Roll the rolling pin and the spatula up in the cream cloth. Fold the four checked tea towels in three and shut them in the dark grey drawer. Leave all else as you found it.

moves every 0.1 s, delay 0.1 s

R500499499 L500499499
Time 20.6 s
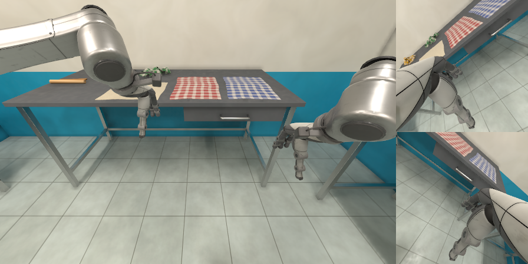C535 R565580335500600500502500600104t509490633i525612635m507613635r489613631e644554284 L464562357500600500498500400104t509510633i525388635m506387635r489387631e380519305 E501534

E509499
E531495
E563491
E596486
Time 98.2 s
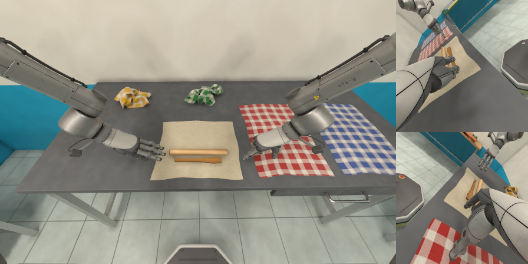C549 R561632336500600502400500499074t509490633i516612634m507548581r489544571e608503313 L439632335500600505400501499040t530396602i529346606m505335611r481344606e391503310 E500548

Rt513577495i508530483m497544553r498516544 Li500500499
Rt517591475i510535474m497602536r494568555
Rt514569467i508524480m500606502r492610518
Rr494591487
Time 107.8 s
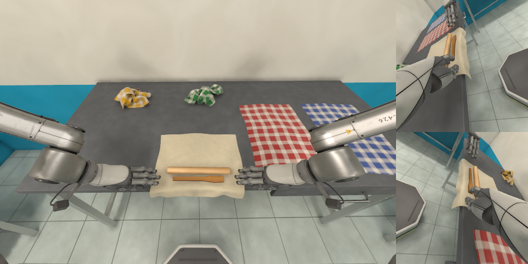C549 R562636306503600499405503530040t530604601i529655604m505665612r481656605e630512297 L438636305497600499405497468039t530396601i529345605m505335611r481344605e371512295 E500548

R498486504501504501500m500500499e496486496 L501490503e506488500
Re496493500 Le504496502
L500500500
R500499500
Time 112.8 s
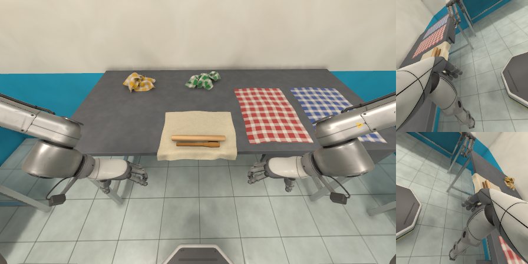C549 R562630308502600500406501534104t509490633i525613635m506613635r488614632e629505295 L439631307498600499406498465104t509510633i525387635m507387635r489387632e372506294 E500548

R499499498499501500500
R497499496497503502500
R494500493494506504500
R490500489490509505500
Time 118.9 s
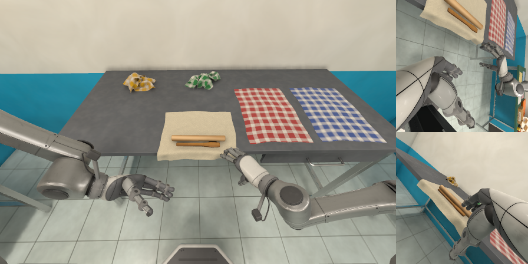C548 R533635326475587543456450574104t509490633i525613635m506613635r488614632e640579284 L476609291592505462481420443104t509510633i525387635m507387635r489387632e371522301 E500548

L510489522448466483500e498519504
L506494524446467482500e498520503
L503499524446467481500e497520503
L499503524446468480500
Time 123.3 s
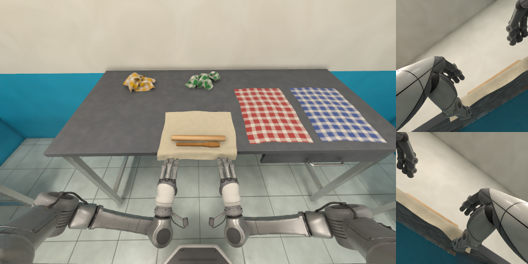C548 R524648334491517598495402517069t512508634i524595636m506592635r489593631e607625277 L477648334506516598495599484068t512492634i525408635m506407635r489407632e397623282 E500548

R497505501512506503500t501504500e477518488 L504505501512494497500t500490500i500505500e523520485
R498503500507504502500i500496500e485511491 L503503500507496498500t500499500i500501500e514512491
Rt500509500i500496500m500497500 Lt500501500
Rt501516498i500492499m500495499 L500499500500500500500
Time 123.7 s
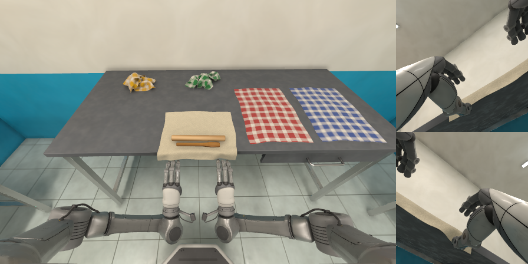C548 R523649335498499600500400499061t512512634i524591636m506589635r489590631e598632274 L478649335498500600500600500057t513485634i525413635m506411635r489410632e406631276 E500548

Rt500499500i501500500m501500500
R500500499500500500500t499493500m500502500 L499499499501500500500
R502501500505500500500i500503500e496503496 L497500500505500500500e503503495
R505502501509500500500m500501500e493506493 L495502501509500500500e506506491
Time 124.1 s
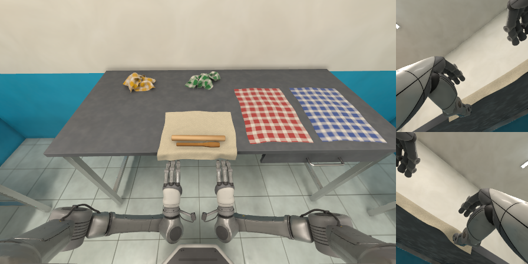C548 R523649335499499600500400499055t513517634i525588636m507588635r489590631e598632274 L478649335498499600500600501060t512487634i525412635m506411635r489411632e406631276 E500548

R507504503511500500500e491507492 L494503502511500500500e507507491
R508505503512500500500e489507493 L493503503512500500500e508507493
R508505504512500500500e488507495 L492503504512500500500e509506494
R508504505511500500500e486506496 L492502505511500500500e511506495
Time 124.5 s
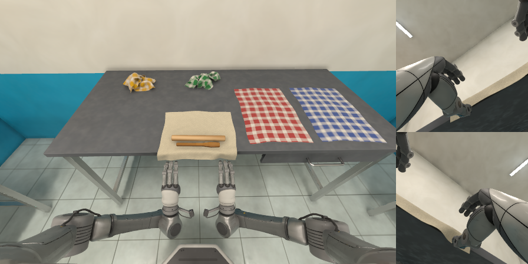C548 R526650337499484599500401484059t513513634i525588635m507588635r489590631e594635270 L476650336498484599500599516060t512487634i525411635m506411635r489411632e409634273 E500548

R506504505511500501500e483506498 L494502505511500500500e513506496
R504503506510500500500e482506501 L496502505511500500500e515506498
R501501508506500500500e487503504 L498501507507500500500e512504500
R500499511e492500506 L499500510e507502500
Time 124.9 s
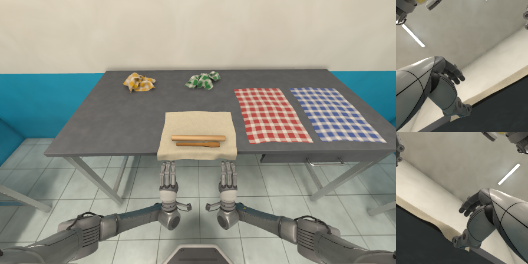C548 R528651339498467595500405467059t512513634i525588635m507588635r489590631e587637270 L473650338499467594500594533060t512487634i525411635m506411635r489411632e414636271 E500548

R500498513 L500498512e505502499
R500499515500500500500 L500498513e506502498
R500499516 L500499513e507502499
R500498516 L500499512e506501502
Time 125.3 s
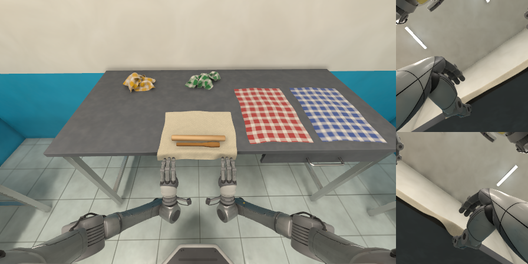C548 R529651345498465594500406465059t512513634i525588635m507588635r489590631e584637273 L473650343499465594500594535060t512487634i525411635m506411635r489411632e417637271 E500548

R500498512 L499498510e504500503
R500498507 L499498506
R500497503 L500497502
R500495500 L500496500
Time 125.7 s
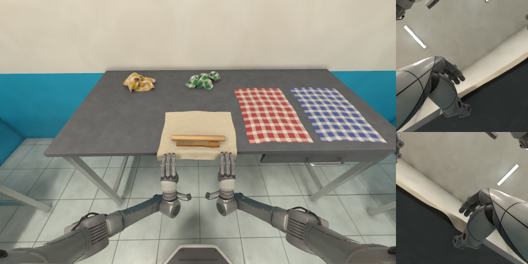C549 R528651350498466594500406466059t512513634i525588635m507588635r489590631e582636276 L472650348499465594500594535060t512487634i525411635m506411635r489411632e419638271 E500548

R500493499 L500494499
R500492498 L500493498
R500492498 L500493498
R500493498 L500493499
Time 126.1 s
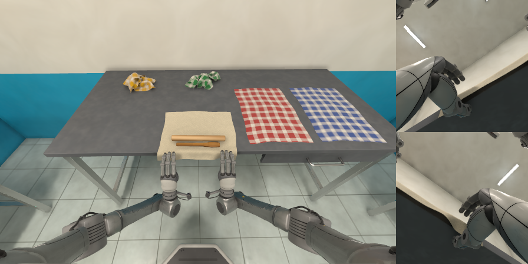C548 R529649350499466594500406466059t513513634i525588635m507588635r489590631e584636276 L472648348499466594500594534060t512487634i525411635m506411635r489411632e417637271 E500548

R500494498 L500494498
R500494497 L500495497
R500495495 L500497496
R500496494 L500497495
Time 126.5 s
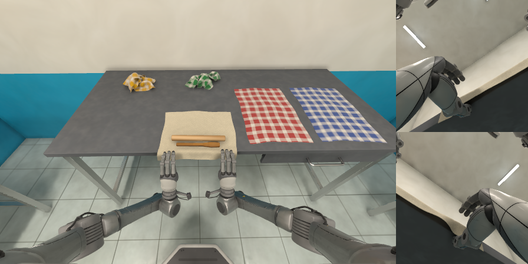C548 R529646350499466594500406466059t512513634i525588635m507588635r489590631e586635276 L473646347499466594500594534060t512487634i525411635m506411635r489411632e415637271 E500548

R500497495 L500497496
R500497496 L500497497
hold
L500499498
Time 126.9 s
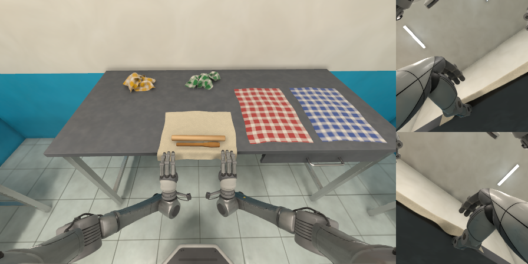C548 R528645348498466594500406466060t512512634i525588635m507588635r489590631e588635275 L473645346499466594500594534060t512487634i525411635m506411635r489411632e414637270 E500548

R500499499
Rt500502500
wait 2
Rr500497500 Lt500497500i500503500m500503500r500503500
R500499499499500500500t500506500i500497500m500499500r500493500 L500499499499500500500t500495500m500501500r500506500
Rt501513499i500493500m500497500 Lt500499500i500501500m500501500r500501500
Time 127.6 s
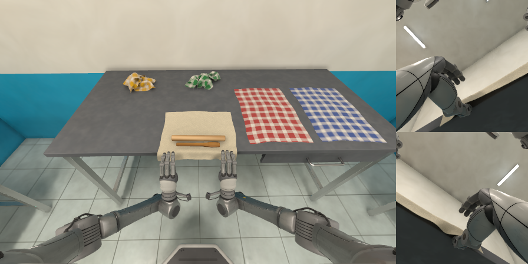C548 R528645348498466594500406466059t512513634i525588635m507588635r489588631e588635275 L473645346499466594500594534057t513486634i525413635m506412635r489412632e414637270 E500548

R500499499499500500500t501514499i500492500m500496500 L500499499499500500500t500497500i500503500m500503500r500502500
R500498499499500500500t501519497i499490499m500493499r500496500 L500499499498500500500t501496500i500505500m500505500r500504500
R500498499499500500500t501517497i499492499m500493499r500496500 Lm500505500r500505500
R500497498499500500500t502521496i500492498m500493499r500495500 L500499498499500500500t501496500i500505500m500505500r500505500
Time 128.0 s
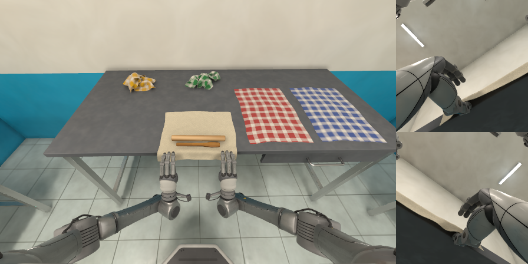C549 R528645348498468595500405468045t513519634i524577635m506582635r489581632e589635274 L473645345499468595500595532049t513482634i525417635m506416635r489417632e413637269 E500548

Rt501519497i500496499r500496500 L500499498499500500500t501496500i500505500m500505500r500505500
R500497498500500500500t501518497i500497500m500497500r500496500 L499499498499500500500i500505500m500505500r500505500
R500499500499500500500t499504499i500498500m500496500r500495500 L499499499499500500500t501497500i500505500m500505500r500505500
Rt498490503i501504502m500501501r500498500 L500500500499500500500t501497500i500505500m500505500r500505500
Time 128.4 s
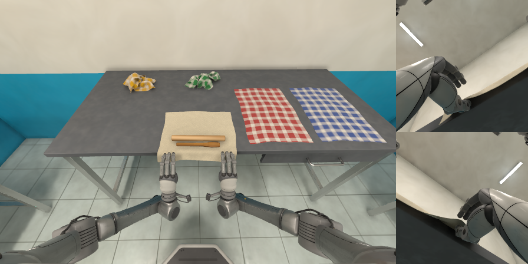C548 R529645348498469595501405469021t517537631i524571634m506576634r489576632e590635274 L472645346498470595500595530038t514477634i524424635m506423635r489423632e412637269 E500548

R500499499499500500500t499493503i501502501m500499501r500497500 L500500499499500500500t501495500i500505500m500505500r500505500
R500499498498500500500t499497502i501499501m500497501r500496500 L500499498499500500500i500504500m500505500r500504500
Rt500503500i500496500r500495500 L500499499499500500500t501496500i500505500m500505500r500504500
R500499499499500500500t501504500i500496500m500495500r500495500 L500499499499500500500t501497500i500504500m500505500r500504500
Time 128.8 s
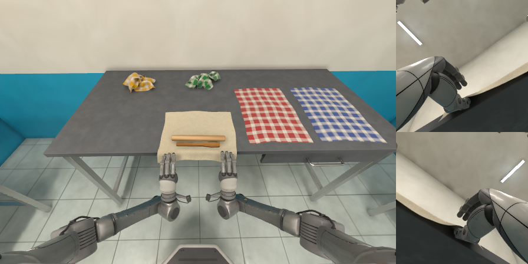C548 R529645347499472596501404472026t515531634i525572635m506574635r489571632e591635273 L472645345498471596500596529027t515473634i524429636m506429635r489429632e412637268 E500548

Ri500496500m500495500r500496500 L500499499498500500500t501495500i500505500m500505500r500505500
R500499499499500500500t500502500i500496500m500495500r500496500 Li500504500m500504500r500504500
Rt500502500i500496500m500495500r500496500 L500499499499500500500t501495500i500505500m500504500r500504500
R500499498499500500500t500503500i500496500m500495500r500496500 L500499499499500500500m500504500r500504500
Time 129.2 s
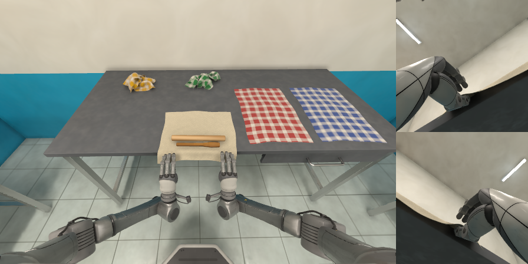C548 R529645347499473596501404473017t516534634i525567635m506568635r489566632e591635272 L472645345498473596500596527016t516468634i525435636m506435635r489435632e411637268 E500548

R500499498498500500500i500496500m500495500r500495500 L500499499499500500500t501496501i500504500m500505500r500505500
Rt500503500i500496500m500495500r500494500 L500499499499500500500t501497501i500506500m500505500r500506500
Rt500503501i500495500m500495500r500494500 L500499499499500500500t501496500i500506500m500505500r500506500
Rt500503501i500495500m500495500r500494500 Lt501494500i500506500m500505500r500506500
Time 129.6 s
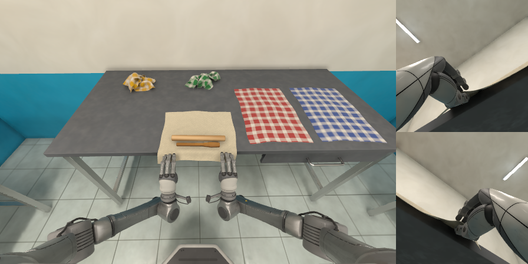C548 R529645347499475597501403475008t516538634i525562635m506561636r489559632e592635272 L472645345498475597500597525006t516463635i525441636m506441636r489441632e410637267 E500548

Rt501504500i500495500m500495500r500494500 Lt501494500i500506499m500505500r500506500
Rt501506500i500495500m500494500r500495500 Lt501495500i500505499m500506500r500505499
Rt501506500i500495500m500494500 Lt501493500
Rt501506500i500494499
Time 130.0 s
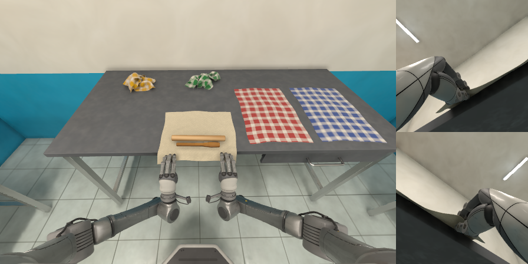C548 R529645347499475597501403475000t517541635i526557636m507555636r489552632e592635272 L472645345498476597500597524000t517460636i525446636m506446637r489448631e410637267 E500548

Rt501506498i499496499m500497498 Lt502486496i498507498m500505498
Rt502516495i497491497m499493497 Lt503478492i497511496m500508496
Rt503525491i496487495m499490495 Lt503472489i496515494m499510495
Rt504528489i496485494m499489495 Lt503472489m499509495
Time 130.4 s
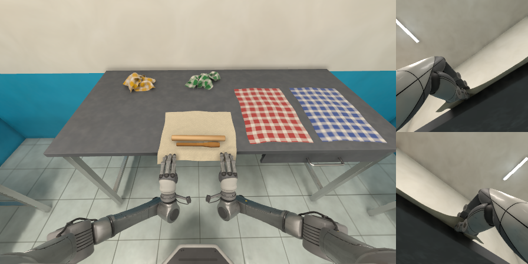C548 R528645347499475597501403475000t517541636i525554636m506555637r489551632e592635272 L472645345498476597500597524000t517458636i526446636m507447637r489449631e410637267 E500548

Rt504528489 Lt503473489
Rt503528489 Lt503473489i494511495
Rt503528489 Lt503473489
Rt503528489 Lt503474489
Rt503528489 Lt503474489
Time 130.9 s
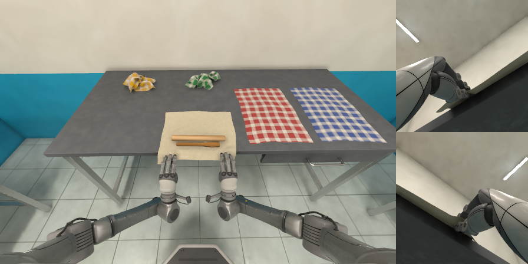C548 R528645347499475597501403475000t517541636i525553635m506555637r489551632e592635272 L473645345498476597500597524000t517458636i526448635m507447637r489449631e410637267 E500548

Rt503528489 Lt503474489
R500498499498500499500t503528489 L500499499499500500500t503474489
R500495499494500499500t503528489 L500496499494500500500t503474489
R500492499490500500500t503528489 L500492500489500500500t503474489
